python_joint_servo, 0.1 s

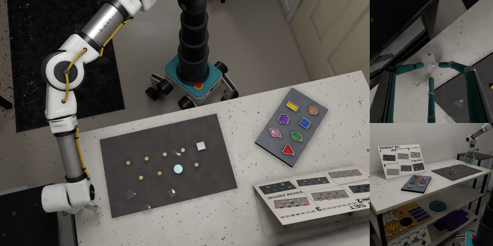R joints 10 90 -51 58 114 -55 -117, 217 -860 29, 0 0 -100, 22 98 0, 46, tips 0 -30 200, 25 15 199, -26 15 199. Torso joints 448. Base. Camera 544 -661 1242, -21 22 -95, 74 67 -1
arm.servo_j([0.166, 1.565, -0.884, 1.009, 1.997, -0.968, -2.038])
arm.gripper.move(0.046)
arm.move_thumb(0.000, -0.030, 0.200)
arm.move_index(0.025, 0.015, 0.199)
arm.move_middle(-0.026, 0.015, 0.199)
torso.move(0.448)
base.move(0.000, 0.000, 0.000)

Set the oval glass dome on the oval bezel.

arm.servo_j([0.169, 1.535, -0.880, 0.987, 1.977, -0.963, -2.039])
